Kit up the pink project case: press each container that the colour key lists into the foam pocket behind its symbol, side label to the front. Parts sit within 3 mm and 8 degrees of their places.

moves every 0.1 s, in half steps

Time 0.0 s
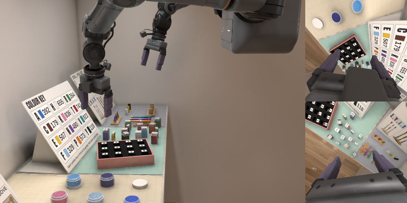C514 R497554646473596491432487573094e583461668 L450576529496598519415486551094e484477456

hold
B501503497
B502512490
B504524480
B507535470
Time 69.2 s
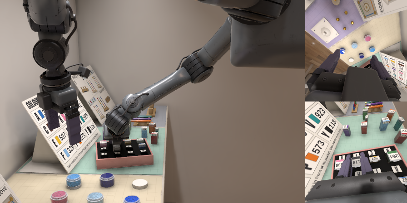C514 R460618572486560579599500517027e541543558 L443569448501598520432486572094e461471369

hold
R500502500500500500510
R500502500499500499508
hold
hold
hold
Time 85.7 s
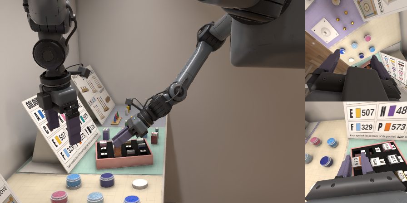C514 R462611540421561487484500599029e559516586 L443569448501598520432486572094e461471369

R500532500
R501536501
R501534501
R501526501
R501514501
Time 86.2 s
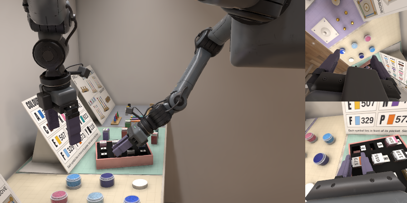C514 R462618540421560487484500599029e557521583 L443569448501598520432486572094e461471369

hold
hold
R501504501501500499510
R501502501501500499508
hold
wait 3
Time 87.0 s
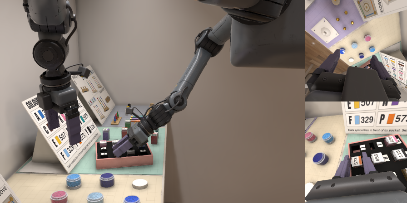C514 R463619540422561487484500599037e557521583 L443569448501598520432486572094e461471369

hold
hold
R501482501500504500500
R504466510500510500500
R512458531500522500500
R519460546500532500494
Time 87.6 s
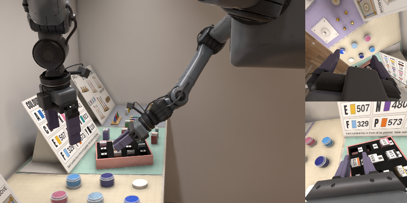C514 R464612543421561494493500600037e560518586 L443569448501598520432486572094e461471369

R523474556500534500500e526482514
R526490559500534500489
R526498562500534500500
R529502562500534500500
R531502563500536500500
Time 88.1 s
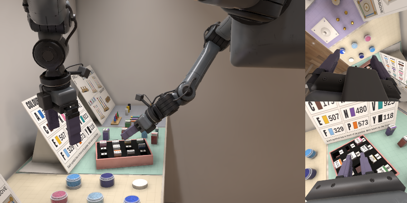C514 R471609560423561520525500597026e567516588 L443569448501598520432486572094e461471369

R529500562501536501500
R531500560501534501500
R531500560500534500500
R531500560500534500500
R531500560500534500500
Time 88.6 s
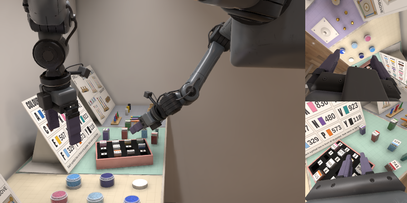C514 R479609575433561542553500585026e572516589 L443569448501598520432486572094e461471369

R531500560500536500500
R531500560500536500500
R532500559500534500500
R535500559501534499500
R532500559501534499500
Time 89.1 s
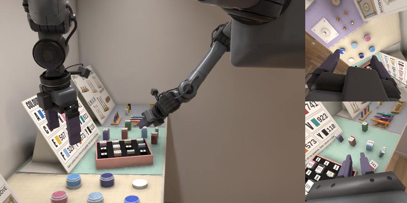C514 R489609594453560564580500559026e575516589 L443569448501598520432486572094e461471369

R532500559500534500500
R533500557500534500500
R533502557500536500500
R532512556500536500500
R532520553500534500500
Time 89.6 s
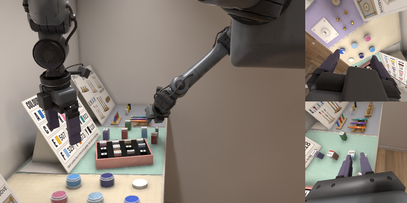C514 R498610610477560576596500529026e579521587 L443569448501598520432486572094e461471369

R527520541500528500500
R520518528500522500500
R510510513500512500500
R501504501499504499500
hold
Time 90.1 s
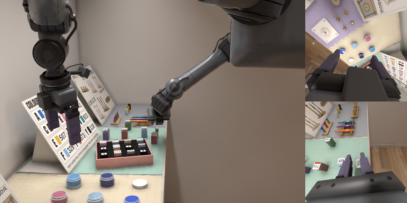C514 R502614617490561579599500513026e580527584 L443569448501598520432486572094e461471369

hold
hold
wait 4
R499514501501500501500
R499528501
R499526499
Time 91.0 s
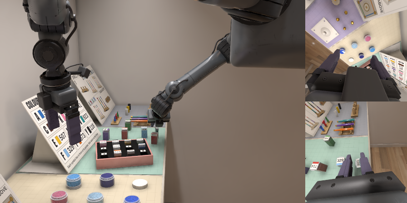C514 R502617617490560579599500513026e578528583 L443569448501598520432486572094e461471369

R500518497500500500484
R501510501
R500506500
hold
hold
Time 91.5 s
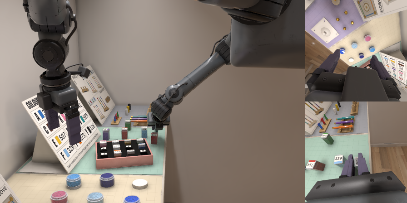C514 R502620617490560579599500513015e577529583 L443569448501598520432486572094e461471369

hold
hold
R500500500500500500490
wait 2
R497480497500494500500
R493458493500488500500
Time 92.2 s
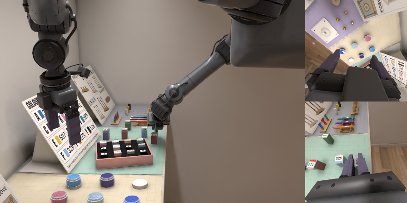C514 R502618616488560579599500515014e577528583 L443569448501598520432486572094e461471369

R477436481500478500500
R461426462500468500500
R454436453500462500500
R451456450500462500500
R450476448500462500500
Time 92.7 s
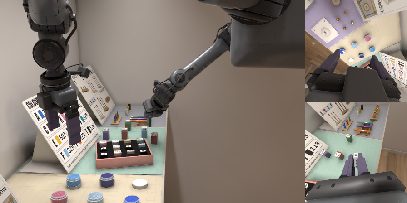C514 R492602606466560572590500543014e580516589 L443569448501598520432486572094e461471369

R450492446500462500500
R451500447500462500500
R451500447500462500500
R452500446499462501500e482494502
R452500443499462501500
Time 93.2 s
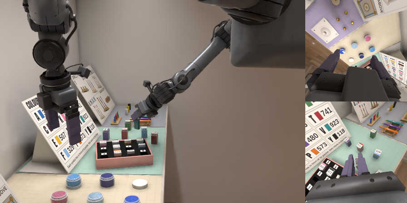C514 R480601593445560557572500570014e576513590 L443569448501598520432486572094e461471369

R451500444500462500500
R454500444500462500500
R454500444500462500500
R454500444500462500500
R454500444500462500500
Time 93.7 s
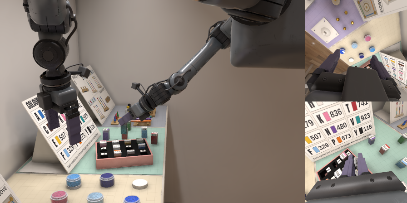C514 R465601575426560531538500592014e571514589 L443569448501598520432486572094e461471369

R457500444500462500500
R457500444499462501500
R455502443500462500500
R457510441500462500500e462502491
R460516444499464499500
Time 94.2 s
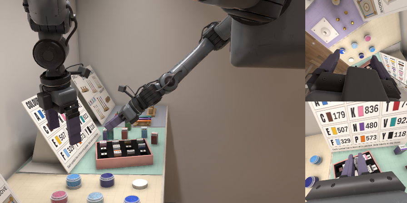C514 R453602559420560502502500600014e563515588 L443569448501598520432486572094e461471369

R468516458499468499500
R481516471500474500500
R493508485500486500500
R499502496
R499500501
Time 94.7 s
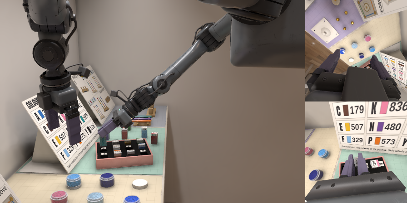C514 R448605552422561486483500599014e558516586 L443569448501598520432486572094e461471369

hold
R500502500
R500516500
R500530500
R501532499
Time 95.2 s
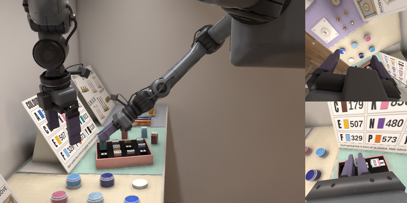C514 R448609552422561486483500599014e557518584 L443569448501598520432486572094e461471369

R500528500
R500532500
R499538499
R501534499
R501526499
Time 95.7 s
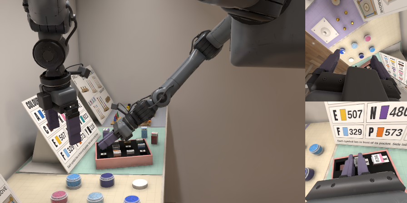C514 R447618552421560487483500599014e554524581 L443569448501598520432486572094e461471369

R501514499
R503506500
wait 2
R503504500500500500510
R503502500500500500508
hold
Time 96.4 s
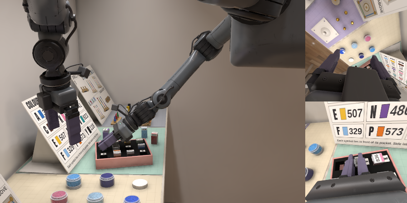C514 R447618552421559487483500599014e554524581 L443569448501598520432486572094e461471369

hold
hold
hold
hold
hold
hold
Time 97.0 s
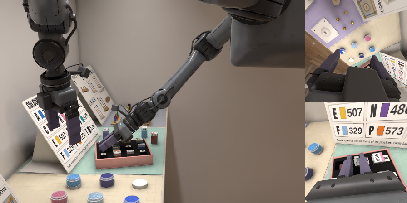C514 R448619552421560487483500599022e554524581 L443569448501598520432486572094e461471369

R500484500
R499468504500502497500
R496460527501506496500
R495462551501508493504
R494478578501510490500
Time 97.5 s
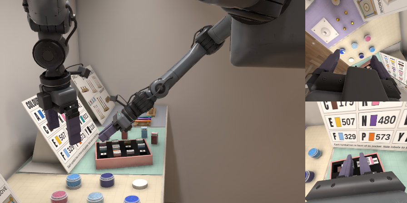C514 R447611558423563490487500599022e557519584 L443569448501598520432486572094e461471369

R490494596501512490511
R490502605501512490500
R492502606500510492504e486484503
R492502606500510492500
R490502605501512490500
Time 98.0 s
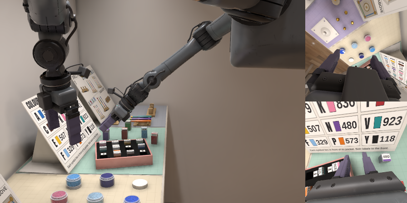C514 R444610589429570499499500600037e554515585 L443569448501598520432486572094e461471369

R492510603500512489500
R492516598500512489500
R493516579500510492500
R494514555500508494500
R498510528
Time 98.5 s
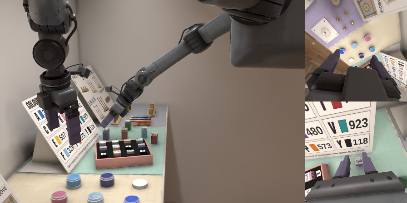C514 R442614611434575505508501600037e544517580 L443569448501598520432486572094e461471369

hold
hold
hold
R501514501
R501528501
R501528499
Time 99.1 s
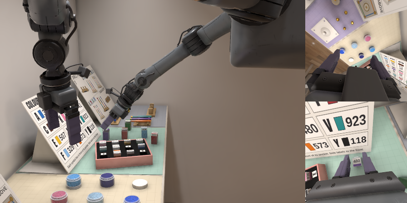C514 R443618611435576505508500600037e542520577 L443569448501598520432486572094e461471369

R499518499501500499484
R500510500
R500506500500500500500
hold
hold
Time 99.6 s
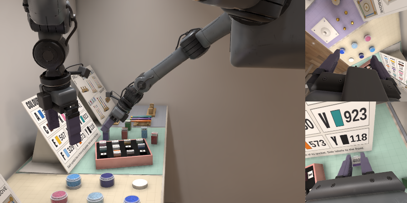C514 R442620611435576505508500600027e541522575 L443569448501598520432486572094e461471369

hold
R500500500500500500492
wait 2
R503480497500496500500
R506458491500490500500
R512436479500478500500
R521426461500468500500
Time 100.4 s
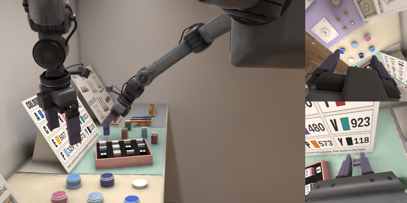C514 R444612609435576500499500600027e546515582 L443569448501598520432486572094e461471369

R528436451500464500500
R530454446500462500500
R530476446499462499500
R532492447497462500500
R532500447499462501500
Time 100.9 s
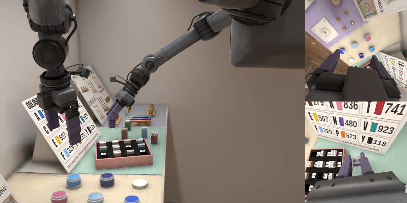C514 R452601595439576477465500594027e555505589 L443569448501598520432486572094e461471369

R532502447500464500500
R533500449499464499500
R532500450500462500500
R533502449500462500500
R533500449499464499500
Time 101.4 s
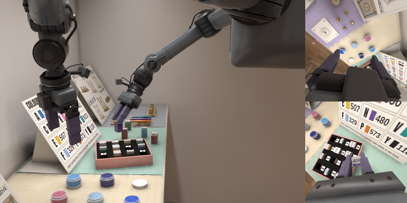C514 R462601580450576457434499575027e556502590 L443569448501598520432486572094e461471369

R535500450499464499500
R533500451500464500500
R535500450500464500500
R535500450500464500500
R535500453500464500500
